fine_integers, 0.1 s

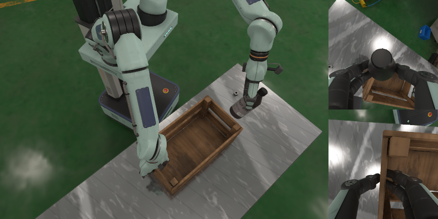R 527 -562 920, 0 0 -100, 33 94 0, 3, tips 0 -15 176, 15 11 177, -15 10 177. L 735 -182 1098, 26 -35 -90, 17 -90 40, 54, tips 0 37 176, 15 -40 178, -15 -39 178. Camera 678 -733 1889, -23 39 -89, 86 51 0
52702,-56197,92003,5242,30973,-21,344,0,-1537,17617,1517,1065,17689,-1517,1048,17687,73528,-18152,109839,27169,3124,3214,5406,0,3698,17593,1517,-3986,17778,-1517,-3930,17785

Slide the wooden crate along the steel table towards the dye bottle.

54780,-51201,92176,5215,30994,67,0,0,1619,15792,1517,-950,16681,-1517,-962,16677,73210,-18499,110388,27709,1508,4443,3963,0,1573,17011,1517,-2204,17390,-1517,-2152,17386
